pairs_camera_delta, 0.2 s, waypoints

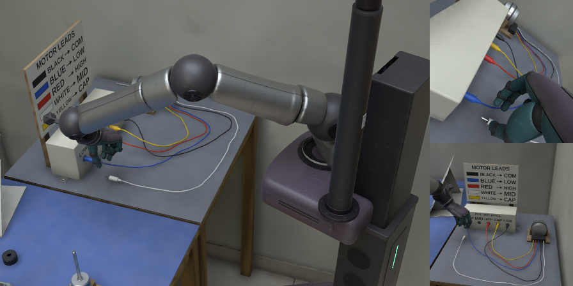R -307 45 1710, -2 78 63, 41 -56 72, 22, tips 15 28 124, 23 65 125, 6 65 126, -10 40 66, -21 39 60. Base. Camera 1157, -1 -79 -62

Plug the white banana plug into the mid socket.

position x=+31 y=+29 z=+4 rotation rx=+0.0 ry=-2.3 rz=-1.9 grip=-1 thumb thumb_x=+0 thumb_y=+0 thumb_z=+0 index index_x=+0 index_y=+1 index_z=+0 middle middle_x=+0 middle_y=+0 middle_z=+0 ring ring_x=+0 ring_y=+0 ring_z=+0 little little_x=+0 little_y=+0 little_z=+0 | base forward=+0 left=+0 turn_left=+0.0
